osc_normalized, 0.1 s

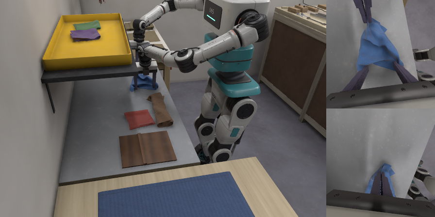R 472 -290 64, 9 17 -98, -100 2 -9, 3. L 457 -132 19, -1 -25 -97, -100 2 0, 91. Base. Camera 657 1172 756, -19 -80 -56, -97 22 1

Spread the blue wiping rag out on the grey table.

[0.000, 0.000, 0.000, 0.000, 0.000, 0.000, 0.91, 0.000, 0.000, 0.000, 0.000, 0.000, 0.000, -0.61, 0.000, 0.000, 0.000]
